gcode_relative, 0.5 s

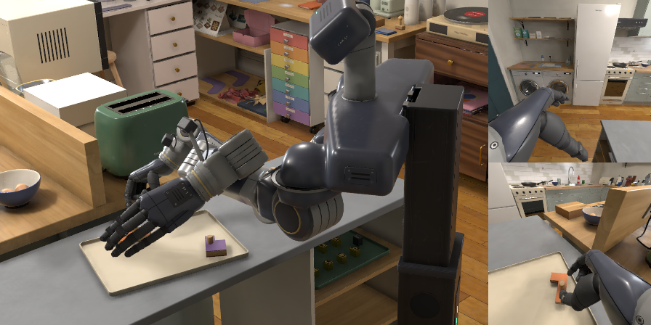R 641 -185 85, -3 55 -83, 100 6 0, 20, tips 15 23 124, 15 71 125, 7 43 74, -10 40 66, -21 39 60. L 355 374 361, 68 1 -74, -23 -95 -22, 96, tips 15 12 123, 21 -106 124, 4 -106 125, -13 -107 122, -28 -104 102. Base. Camera -271 1467 1038, 32 -85 -41, -94 -33 -5

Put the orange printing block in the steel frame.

T1 G91 G1 X9.0 Y15.7 Z-15.2 A0.0 B0.0 C0.0 S19.2
